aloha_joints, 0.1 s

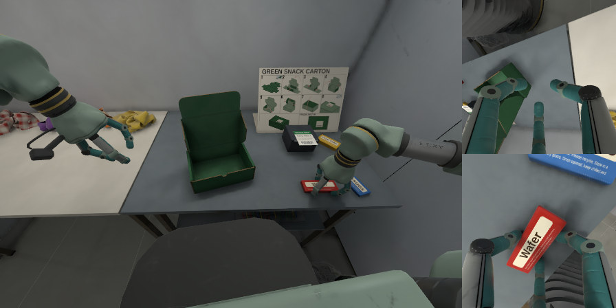R joints 96 78 -106 126 -124 98 26, 354 -382 817, 0 0 -100, -99 13 0, 62, tips 0 -40 147, 32 20 147, -32 20 147. L joints 93 57 -66 113 -116 122 113, 435 245 1001, 7 -25 -97, -8 96 -25, 44, tips 0 29 146, 27 -15 147, -26 -15 146. Torso joints 268. Base. Head -8 46. Camera 104 -12 1304, 68 -10 -72, -14 -99 0
[1.620, 0.992, -1.157, 1.980, -2.021, 2.133, 1.980, 0.31, 0.000, 0.029, 0.146, 0.027, -0.015, 0.147, -0.026, -0.015, 0.146, 1.682, 1.359, -1.841, 2.203, -2.173, 1.707, 0.455, 0.43, 0.000, -0.040, 0.147, 0.032, 0.020, 0.147, -0.032, 0.020, 0.147, 0.268, 0.000, 0.000, 0.000, -0.138, 0.804]

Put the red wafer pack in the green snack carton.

[1.620, 0.992, -1.157, 1.980, -2.021, 2.133, 1.980, 0.31, 0.000, 0.030, 0.146, 0.026, -0.015, 0.147, -0.026, -0.016, 0.147, 1.681, 1.359, -1.842, 2.203, -2.172, 1.707, 0.455, 0.31, 0.000, -0.029, 0.144, 0.023, 0.012, 0.144, -0.024, 0.012, 0.144, 0.268, 0.000, 0.000, 0.000, -0.138, 0.803]
